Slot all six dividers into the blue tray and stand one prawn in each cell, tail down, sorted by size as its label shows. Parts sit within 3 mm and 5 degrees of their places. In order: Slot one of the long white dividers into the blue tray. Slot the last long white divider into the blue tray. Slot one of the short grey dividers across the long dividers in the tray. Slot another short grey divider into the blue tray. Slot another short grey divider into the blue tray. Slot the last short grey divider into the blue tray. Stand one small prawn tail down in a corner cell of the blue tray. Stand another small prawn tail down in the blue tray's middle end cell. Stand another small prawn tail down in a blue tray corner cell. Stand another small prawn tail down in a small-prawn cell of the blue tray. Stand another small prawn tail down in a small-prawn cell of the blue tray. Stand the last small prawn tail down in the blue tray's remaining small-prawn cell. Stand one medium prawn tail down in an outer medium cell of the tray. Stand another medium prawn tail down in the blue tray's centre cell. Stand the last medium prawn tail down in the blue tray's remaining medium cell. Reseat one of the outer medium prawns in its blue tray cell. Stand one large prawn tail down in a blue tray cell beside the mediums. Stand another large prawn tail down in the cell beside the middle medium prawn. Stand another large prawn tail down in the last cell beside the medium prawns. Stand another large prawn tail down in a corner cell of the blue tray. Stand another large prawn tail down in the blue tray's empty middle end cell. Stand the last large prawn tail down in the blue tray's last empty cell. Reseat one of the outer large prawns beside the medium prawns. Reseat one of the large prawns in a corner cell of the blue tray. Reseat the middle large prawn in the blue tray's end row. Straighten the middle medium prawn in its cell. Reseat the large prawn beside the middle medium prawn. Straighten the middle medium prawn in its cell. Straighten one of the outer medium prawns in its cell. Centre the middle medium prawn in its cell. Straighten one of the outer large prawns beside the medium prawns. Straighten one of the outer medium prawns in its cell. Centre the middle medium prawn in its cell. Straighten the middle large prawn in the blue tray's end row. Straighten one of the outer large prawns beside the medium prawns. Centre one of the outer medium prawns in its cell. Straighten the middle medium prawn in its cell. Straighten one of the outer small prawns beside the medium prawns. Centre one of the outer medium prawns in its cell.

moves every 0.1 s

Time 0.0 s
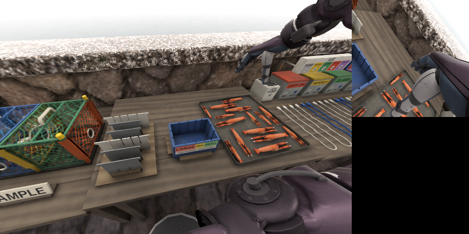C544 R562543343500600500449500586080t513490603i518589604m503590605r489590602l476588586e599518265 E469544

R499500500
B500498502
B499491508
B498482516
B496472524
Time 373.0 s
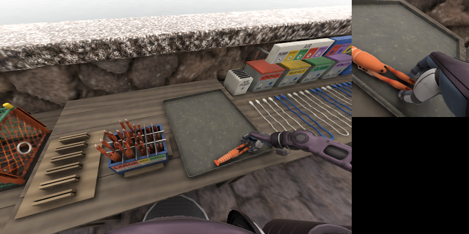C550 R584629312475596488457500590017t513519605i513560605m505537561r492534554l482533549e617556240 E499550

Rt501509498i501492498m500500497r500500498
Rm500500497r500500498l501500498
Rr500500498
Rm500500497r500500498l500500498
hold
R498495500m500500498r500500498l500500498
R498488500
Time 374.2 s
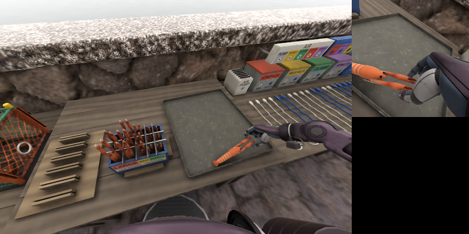C550 R579610310475596489457500590017t513519604i513560605m505537554r492535549l482534544e617555232 E499550

R477442489e499502490
R477451490e500499496
R476464490e500500499
R477476490
R478483490
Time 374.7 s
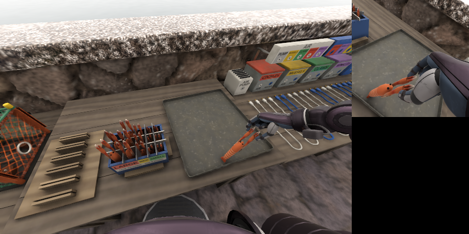C550 R568588304475596489457500591017t513519604i513560605m505538554r492535549l482534544e617556229 E499550

R479486491
R479487491
R479476493500499500500
R481460496500498500500
R476450500500497499500
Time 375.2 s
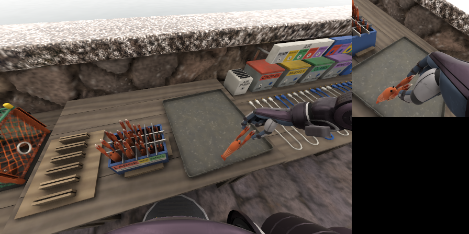C550 R559577301476596489456500590017t513519604i513560605m505538554r492535549l482534544e617554233 E499550

R464449503500495499500
R453451505501493498500
R448453506501492498500
R447453506501492498500e480460557
R448453505501492498500e475454548
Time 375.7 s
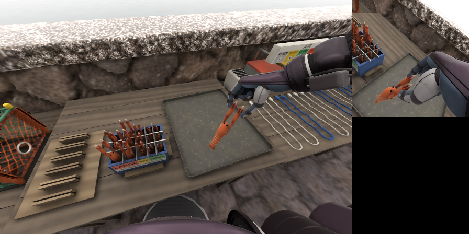C550 R538553303481597487447500585017t513519604i513560605m505538554r492535549l482534544e613539260 E499550

R448454504502493498500e470447536
R447456504502493498500e465446529
R444460505502492499500e459446524
R439468506502491499500e455453524
R435479506502491499500e451462526
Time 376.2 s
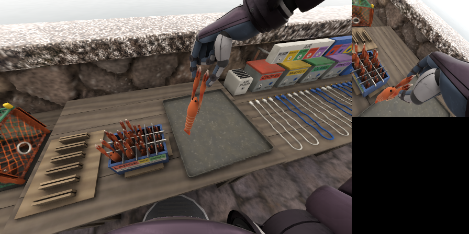C550 R511532305486598488436500577017t513519604i513560605m505538554r492535549l482534544e594512275 E499550

R432490506502490498500e447472529
R431497507502490499500e445479529
R431500507502490499500e442485527
R431500506502490499500e440489523
R431501506503490499500e438493520
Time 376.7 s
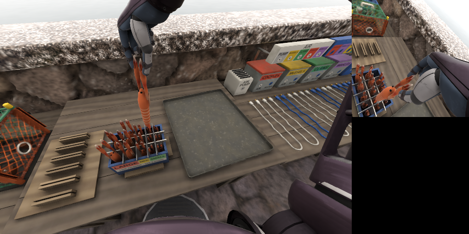C550 R478530309491599488424501565017t513519604i513560605m505538554r492535549l482534544e565501289 E499550

R432500506503490500500e437497517
R434500506502490500500e437502513
R441500505502492500500e442505509
R452501504502493500500e452506505
R465500503502495500500e464505502
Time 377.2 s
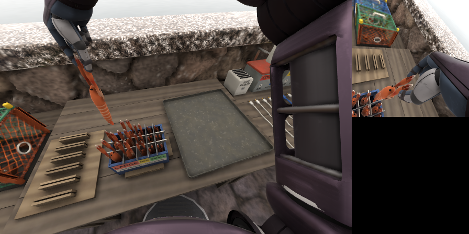C550 R448530312495599491415500553017t513519604i513560605m505538554r492535549l482534544e536501294 E499550

R475500502501496500500e473505500
R484499501
hold
R498499500
hold
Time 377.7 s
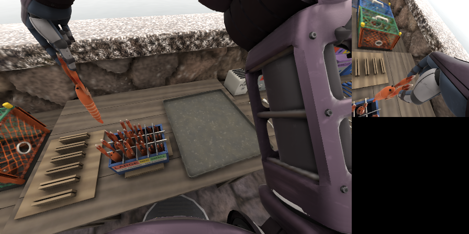C550 R441530313495600491413500549017t513519604i513560605m505538554r492535549l482534544e528503294 E499550

hold
R500500499
hold
hold
hold
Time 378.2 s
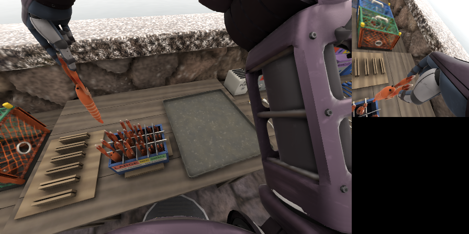C550 R441530313495599491413500550017t513519604i513560605m505538554r492535549l482534544e528503294 E499550

hold
hold
hold
hold
hold
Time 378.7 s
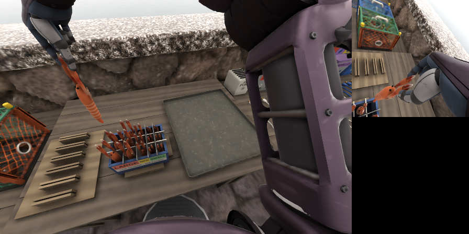C550 R441530313495599491413500550017t513519604i513560605m505538554r492535549l482534544e528503294 E499550

hold
hold
hold
hold
hold
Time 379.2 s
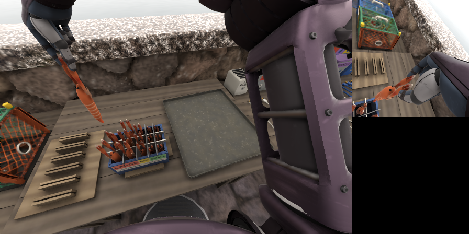C550 R441530313495599491413500550017t513519604i513560605m505538554r492535549l482534544e528503294 E499550

R500500498
hold
hold
R500499499
hold
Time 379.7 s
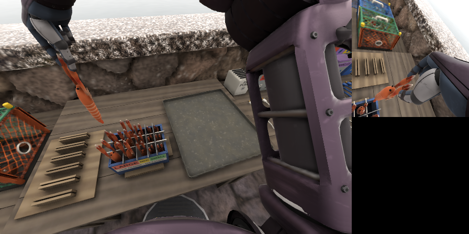C550 R441530312495599491413500550017t513519604i513560605m505538554r492535549l482534544e528503294 E499550

hold
R500500500496500502500
R501500500492500505500
R502501502485500509500
R502501502480500511500
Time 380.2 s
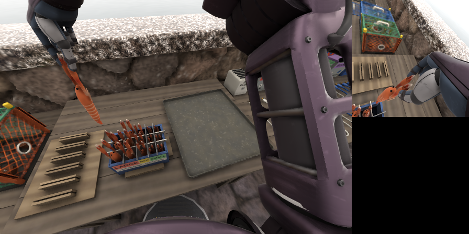C550 R441530312489598481413500550017t513519604i513560605m505538554r492535549l482534544e531506297 E499550

R501501503482500510500
R500500501487500507500
R500500499497500502500
R500499497506500497500
R499498497515500491500e494480486
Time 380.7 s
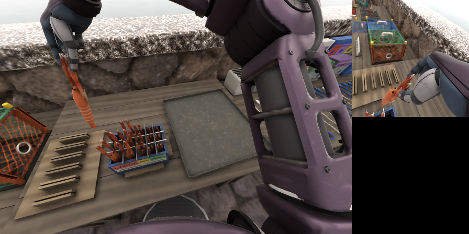C550 R442530313481592467413500550017t513519604i513560605m505538554r492535549l482534544e533511301 E499550

R499498496521500487500
R498499496526500485500
R499500496529500484500
R499500497530500483500
R500499497530500483500e483475469
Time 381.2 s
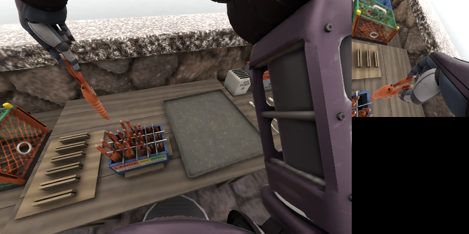C550 R442531313505599509413500550017t513519604i513560605m505538554r492535549l482534544e526499290 E499550

R500500497528500484500
R500501496525500485500
R500501498520500489500
R499500499514500492500
Rt499508499r499501499
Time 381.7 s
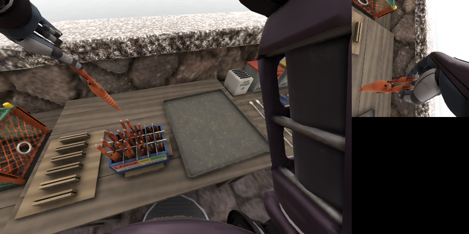C550 R443530314526585546413500550017t513519604i513560605m505538554r492535549l482534544e519491279 E499550

R500500499
hold
hold
hold
R499507499497500502500
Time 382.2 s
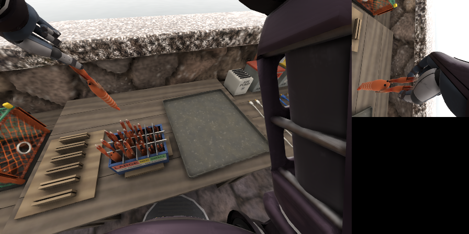C550 R443530313527584547413501550017t512519605i513560605m505538554r491536548l482534544e519491278 E499550

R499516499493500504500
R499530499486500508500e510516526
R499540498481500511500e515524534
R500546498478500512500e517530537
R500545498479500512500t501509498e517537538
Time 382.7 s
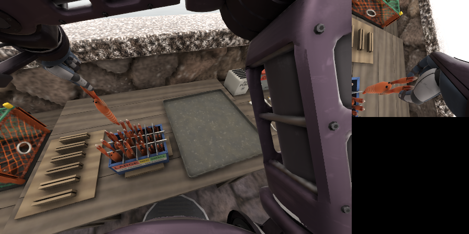C550 R442546312515596525413501550017t512519605i513560605m505538554r491536548l482534544e524499290 E499550

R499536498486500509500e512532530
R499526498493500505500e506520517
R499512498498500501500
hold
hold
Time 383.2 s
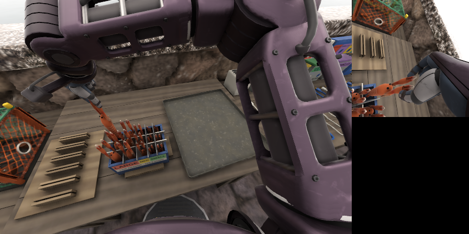C550 R442557311507599512413500550017t512519605i513560605m505538554r491536548l482534544e527508298 E499550

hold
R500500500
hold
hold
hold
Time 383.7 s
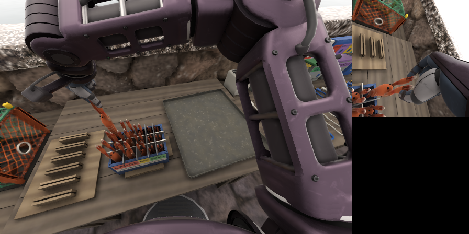C550 R442557311507599512413500550017t512519605i513560605m505538554r491536548l482534544e527508298 E499550

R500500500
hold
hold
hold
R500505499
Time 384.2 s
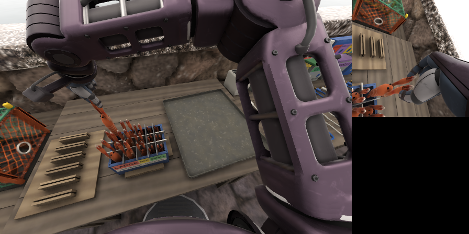C550 R442558311507599512413500550017t512519605i513560605m505538554r491536548l482534544e527508298 E499550

R500513499e500510507
R500525499e500520513
R500533499501500500500e499527516
R500539499e498533517
R500540499e498540518
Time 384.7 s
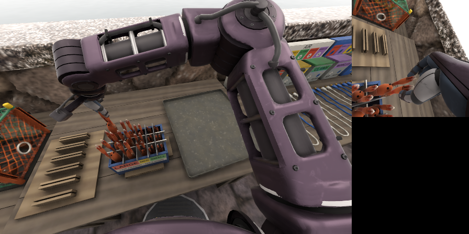C550 R442570311507599513413500549017t512519605i513560605m505538554r491536548l482534544e526519304 E499550

R500538499501500500500t502509498i500492499e499538515
R500533499e499536512
R500523499e500526508
R500514499e499514504
hold
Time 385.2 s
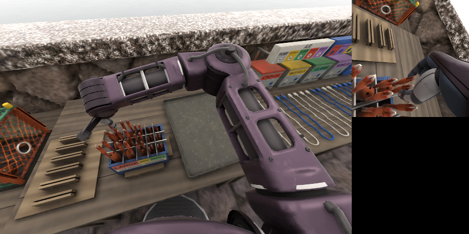C550 R442584311507599513413499550016t513520604i512560605m505538554r491536548l482534544e526533309 E499550

hold
R500500499
Rt500508498
hold
Rt500504499i501496499
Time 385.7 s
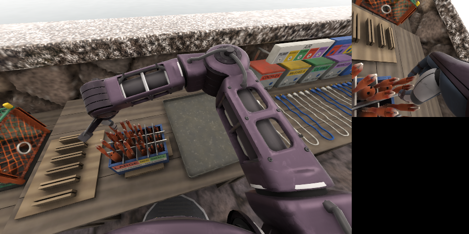C550 R442585311507599513413499549017t513520604i512560605m505538554r491536548l482534544e526534309 E499550

Rt500501500i500501500
Rt500498500i500502500
Rt500496500i500504500
Rt500493500i500506500m500500502r500500501l500500501
Ri500504500m500499505l501498502
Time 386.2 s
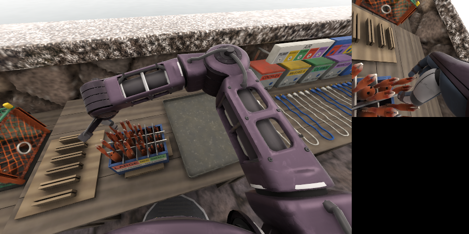C550 R442585311507599513413499549023t513515604i512565605m505538555r491536548l482534544e526534310 E499550

Rm500499506r500498505l500499505
Rm500500505r500499505
R499495499m500500503r500500503l500500503
R499488499m500500502r500500502
R500478500l501500501
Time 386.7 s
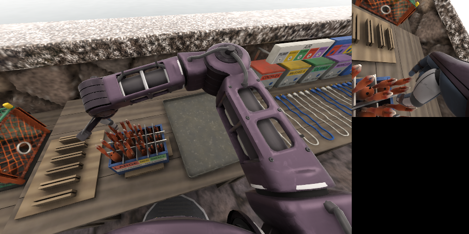C550 R442583311507599513413499549027t513512604i512567605m505537562r491534554l482533549e526533309 E499550

R501469501
R502467503r500500501
R503472505e506483495
R503482504e505484495
hold
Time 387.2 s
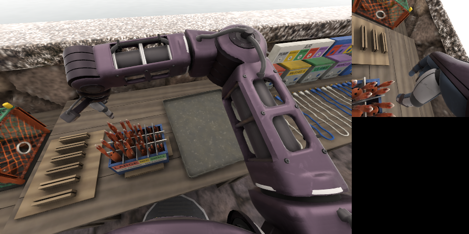C550 R443570313507599513413499549027t513512604i512567605m505537562r491534555l482533550e528525307 E499550

R500498500
hold
hold
R503502500499495501500
R506504500498489501500
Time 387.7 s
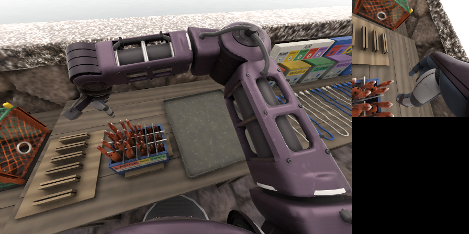C550 R444570314506599513411499546027t513512604i512567605m505537562r491534555l482533550e529525307 E499550

R513507500495481501500
R518510501493474501500
R521511501491469501500
R520511501492469501500
R515509500494475501500
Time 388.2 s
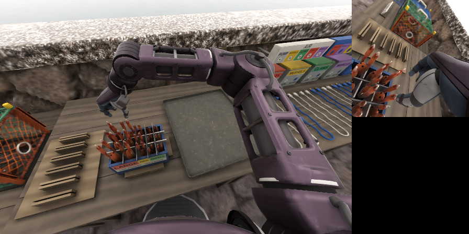C550 R453575314500600502400500502027t513512604i512567605m505537562r491534555l482533550e541537312 E499550

R509507500496483500500
R504503499498492500500
R501501499499497500500
hold
hold
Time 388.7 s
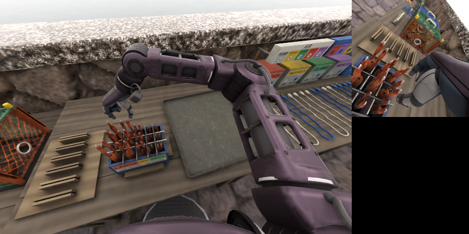C550 R455576314500600499400500491027t513512604i512567605m505537562r491534555l482533550e543543313 E499550

hold
hold
hold
R499499498
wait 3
R499505499501499500500
R499511499
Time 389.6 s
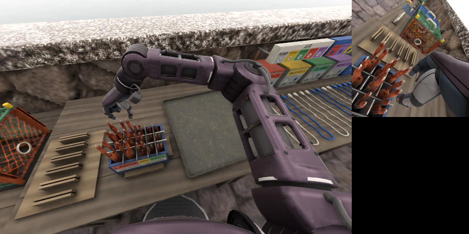C550 R454577314500600500400500490027t513512604i512567605m505537562r491534555l482533550e543543313 E499550

R499517498501499499500
R499519499
R499519499e500508501
R499515499e503505500
R500509499
